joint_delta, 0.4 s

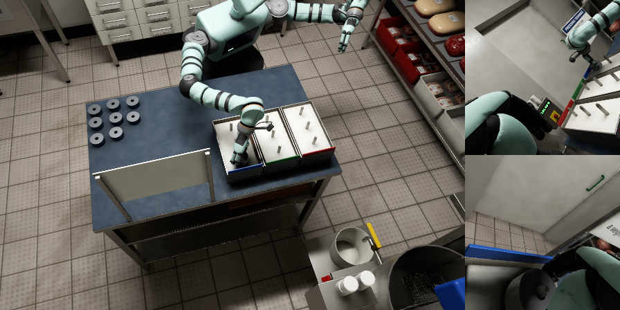R joints 112 63 -72 65 105 -126 130, 702 -369 953, 0 0 -100, 43 -90 0, 48, tips 12 10 105, 17 70 105, 3 69 105. L joints 89 70 -14 96 126 -91 25, 585 194 1117, 27 -34 -90, -55 71 -44, 24, tips 12 -21 105, 18 -57 105, 4 -57 105. Torso joints 94. Base. Camera 1218 -752 2075, -42 28 -87, 55 83 0

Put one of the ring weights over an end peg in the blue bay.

R491501500506493510501485t502531492i499483497m501485496 L499501501501500500500500t500499500i500500500m500500500 B500500500
